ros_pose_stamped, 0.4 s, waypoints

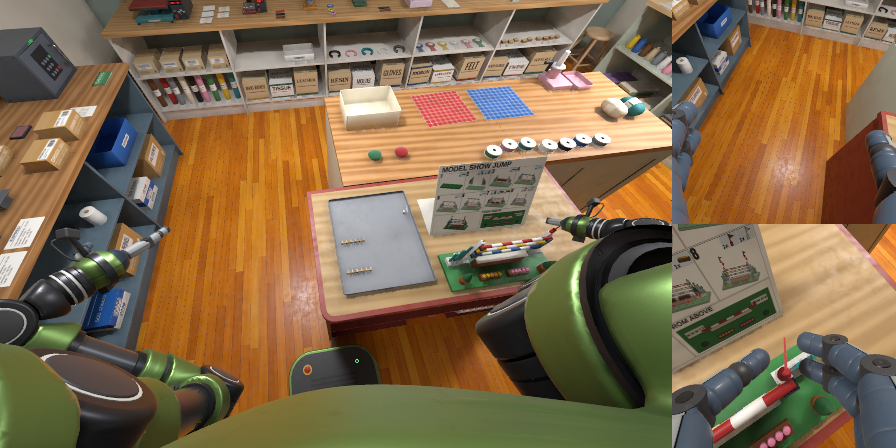R 414 -821 226, 50 -36 -78, -48 -87 10, 22, tips 0 -20 146, 12 19 147, -12 19 147. L 420 398 459, 81 14 -58, 17 -98 0, 126, tips 0 75 145, 12 -74 147, -12 -74 147. Base. Camera 99 -13 954, 51 -8 -86, -16 -99 0
right_pose: {position: {x: 0.4138, y: -0.8208, z: 0.2256}, orientation: {x: 0.919, y: -0.219, z: 0.304, w: 0.125}}
right_gripper: {position: 0.0216}
right_thumb: {thumb_x: 0.0000, thumb_y: -0.0200, thumb_z: 0.1456}
right_index: {index_x: 0.0115, index_y: 0.0186, index_z: 0.1465}
right_middle: {middle_x: -0.0115, middle_y: 0.0188, middle_z: 0.1466}
left_pose: {position: {x: 0.4197, y: 0.3984, z: 0.4587}, orientation: {x: -0.884, y: -0.078, z: -0.459, w: 0.040}}
left_gripper: {position: 0.1261}
left_thumb: {thumb_x: 0.0000, thumb_y: 0.0752, thumb_z: 0.1454}
left_index: {index_x: 0.0115, index_y: -0.0741, index_z: 0.1465}
left_middle: {middle_x: -0.0115, middle_y: -0.0741, middle_z: 0.1465}
base: {forward: 0.0000, left: 0.0000, turn_left: 0.000}

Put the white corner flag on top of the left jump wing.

right_pose: {position: {x: 0.4131, y: -0.8208, z: 0.2470}, orientation: {x: 0.919, y: -0.219, z: 0.304, w: 0.125}}
right_gripper: {position: 0.0211}
right_thumb: {thumb_x: 0.0000, thumb_y: -0.0197, thumb_z: 0.1459}
right_index: {index_x: 0.0115, index_y: 0.0188, index_z: 0.1465}
right_middle: {middle_x: -0.0115, middle_y: 0.0182, middle_z: 0.1467}
left_pose: {position: {x: 0.4196, y: 0.3983, z: 0.4587}, orientation: {x: -0.884, y: -0.078, z: -0.459, w: 0.040}}
base: {forward: -0.0002, left: -0.0002, turn_left: 0.000}
